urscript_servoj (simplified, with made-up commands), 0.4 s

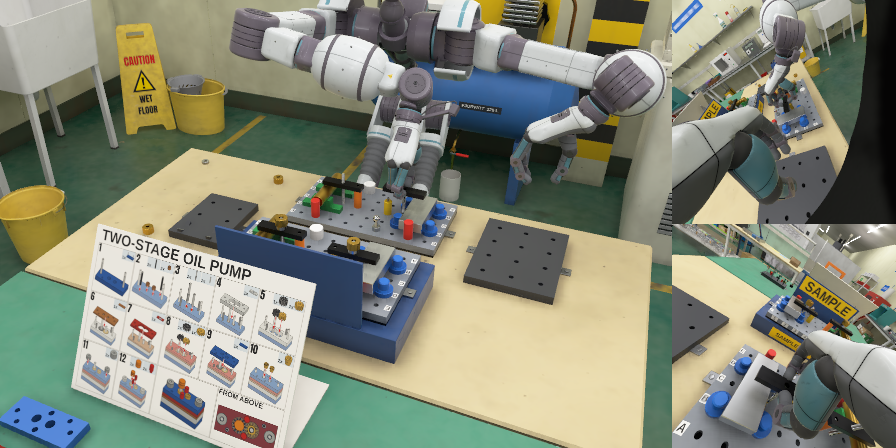R joints 140 9 -101 102 63 -85 103, 720 196 90, 4 2 -100, 99 -10 4, 8, tips 24 37 133, 26 76 135, 9 55 79. L joints 124 69 -70 79 120 -95 -64, 717 501 197, -1 1 -100, -17 99 1, 40, tips 21 -28 153, 33 -88 155, 9 -88 155. Torso joints 287. Base. Camera 2013 506 877, -78 -29 -55, -35 94 -1
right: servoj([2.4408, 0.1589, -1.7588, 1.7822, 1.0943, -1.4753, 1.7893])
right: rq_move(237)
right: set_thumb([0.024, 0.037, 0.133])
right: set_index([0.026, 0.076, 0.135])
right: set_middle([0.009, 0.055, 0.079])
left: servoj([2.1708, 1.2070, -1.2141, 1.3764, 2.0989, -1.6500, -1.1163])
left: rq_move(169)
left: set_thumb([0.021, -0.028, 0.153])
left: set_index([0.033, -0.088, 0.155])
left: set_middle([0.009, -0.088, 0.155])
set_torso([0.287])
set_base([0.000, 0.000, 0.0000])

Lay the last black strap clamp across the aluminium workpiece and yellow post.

right: servoj([2.4472, 0.1564, -1.7825, 1.7904, 1.0886, -1.4588, 1.8098])
right: rq_move(255)
right: set_thumb([0.025, 0.048, 0.129])
right: set_index([0.028, 0.066, 0.130])
right: set_middle([0.009, 0.056, 0.079])
left: servoj([2.1812, 1.2070, -1.2095, 1.3781, 2.0991, -1.6575, -1.1093])
left: set_thumb([0.022, -0.027, 0.153])
set_torso([0.282])
set_base([0.000, 0.000, -0.0003])
